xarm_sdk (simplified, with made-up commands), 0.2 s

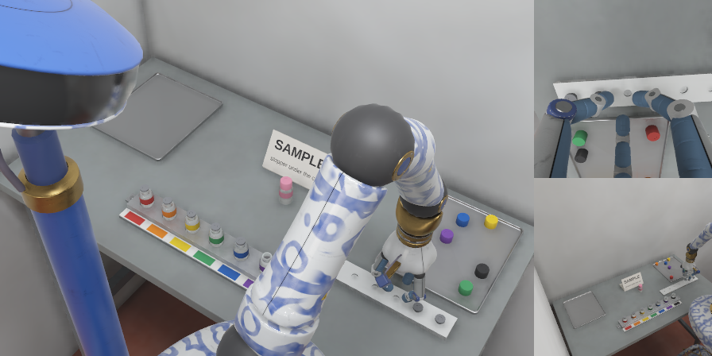R 429 -65 66, 0 1 -100, 57 82 0, 26, tips 0 -21 147, 19 11 147, -19 11 147. Base. Camera -327 -278 1134, 57 39 -72, 55 -83 0
arm.set_servo_cartesian([429.1, -64.6, 65.5, 179.8, -0.3, 145.4])
arm.set_gripper_position(158)
arm.move_thumb(0.0, -21.0, 146.9)
arm.move_index(18.5, 10.6, 147.0)
arm.move_middle(-18.6, 10.5, 146.6)
base.move(0.0, 0.0, 0.0)

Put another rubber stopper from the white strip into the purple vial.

arm.set_servo_cartesian([436.1, -96.3, 53.7, 180.0, 0.2, 145.1])
arm.move_thumb(0.0, -20.7, 146.4)
arm.move_index(18.4, 10.6, 147.1)
arm.move_middle(-18.7, 10.5, 146.7)
base.move(0.0, -0.1, 0.0)
